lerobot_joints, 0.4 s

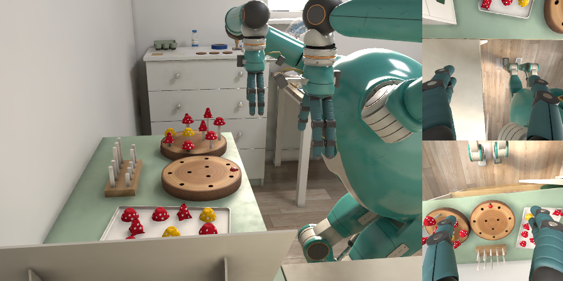R joints 140 44 -69 107 117 -97 7, 371 18 250, 0 0 -100, 0 100 0, 126, tips 0 -75 146, 12 74 147, -12 74 147. L joints 75 134 -16 131 -42 92 -50, 296 325 263, 0 0 -100, 0 -100 0, 126, tips 0 75 145, 12 -74 147, -12 -74 147. Torso joints 350. Base. Camera 517 999 528, -3 -93 -37, -100 3 -1
{"right_j1.pos": 140.1, "right_j2.pos": 43.9, "right_j3.pos": -69.1, "right_j4.pos": 106.8, "right_j5.pos": 117.5, "right_j6.pos": -96.7, "right_j7.pos": 7.5, "right_grip.pos": 100, "right_thumb_x.pos": 0.0, "right_thumb_y.pos": -74.9, "right_thumb_z.pos": 145.6, "right_index_x.pos": 11.5, "right_index_y.pos": 73.6, "right_index_z.pos": 146.8, "right_middle_x.pos": -11.5, "right_middle_y.pos": 73.6, "right_middle_z.pos": 146.8, "left_j1.pos": 74.5, "left_j2.pos": 133.7, "left_j3.pos": -16.2, "left_j4.pos": 130.6, "left_j5.pos": -42.5, "left_j6.pos": 91.6, "left_j7.pos": -50.5, "left_grip.pos": 100, "left_thumb_x.pos": 0.0, "left_thumb_y.pos": 75.1, "left_thumb_z.pos": 145.5, "left_index_x.pos": 11.5, "left_index_y.pos": -74.1, "left_index_z.pos": 146.5, "left_middle_x.pos": -11.5, "left_middle_y.pos": -74.1, "left_middle_z.pos": 146.5, "t1.pos": 349.8, "forward.pos": 0.0, "left.pos": 0.0, "turn_left.pos": 0.0}

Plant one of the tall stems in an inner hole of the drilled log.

{"right_j1.pos": 139.9, "right_j2.pos": 44.0, "right_j3.pos": -69.2, "right_j4.pos": 106.5, "right_j5.pos": 117.3, "right_j6.pos": -96.8, "right_j7.pos": 7.0, "right_grip.pos": 100, "right_thumb_x.pos": 0.0, "right_thumb_y.pos": -74.9, "right_thumb_z.pos": 145.6, "right_index_x.pos": 11.5, "right_index_y.pos": 73.6, "right_index_z.pos": 146.8, "right_middle_x.pos": -11.5, "right_middle_y.pos": 73.6, "right_middle_z.pos": 146.8, "left_j1.pos": 73.5, "left_j2.pos": 133.2, "left_j3.pos": -15.3, "left_j4.pos": 130.3, "left_j5.pos": -42.7, "left_j6.pos": 91.7, "left_j7.pos": -50.2, "left_grip.pos": 100, "left_thumb_x.pos": 0.0, "left_thumb_y.pos": 75.1, "left_thumb_z.pos": 145.5, "left_index_x.pos": 11.5, "left_index_y.pos": -74.1, "left_index_z.pos": 146.5, "left_middle_x.pos": -11.5, "left_middle_y.pos": -74.1, "left_middle_z.pos": 146.5, "t1.pos": 349.8, "forward.pos": 6.6, "left.pos": -2.0, "turn_left.pos": 1.4}
